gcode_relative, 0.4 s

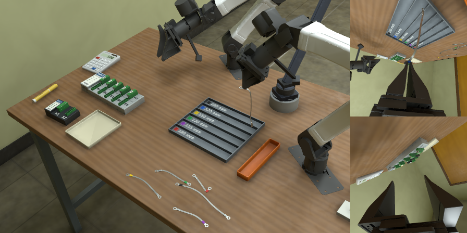R 358 -304 114, 92 14 -37, -2 95 31, 75. L 188 84 188, 54 -41 -73, 55 83 -6, 5. Camera 610 959 878, -17 -75 -64, -96 28 -8

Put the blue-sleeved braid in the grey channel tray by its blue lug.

T2 G91 G1 X-9.4 Y-5.1 Z-2.7 A0.4 B0.1 C0.3 S0.0
